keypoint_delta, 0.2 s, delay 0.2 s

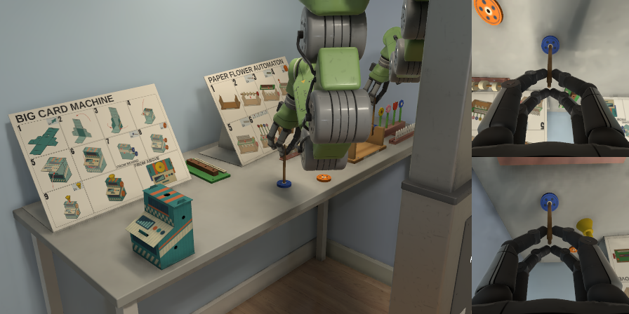R 519 512 1873, -24 94 24, -72 0 -70, 4, tips 18 -11 147, 18 9 147, -18 7 146, -18 -7 146. L 117 511 1350, -24 94 24, -72 0 -70, 4, tips 19 8 147, 18 -12 147, -18 -7 146, -18 6 147. Base. Camera 1426, -1 37 93, 100 3 0

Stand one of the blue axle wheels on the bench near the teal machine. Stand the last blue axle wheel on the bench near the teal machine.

R500494500497499497503499504t500508496i500488495m500491496r500509496 L500494500503499503497499497t500492496i500511495m500508495r500490495 B500500500
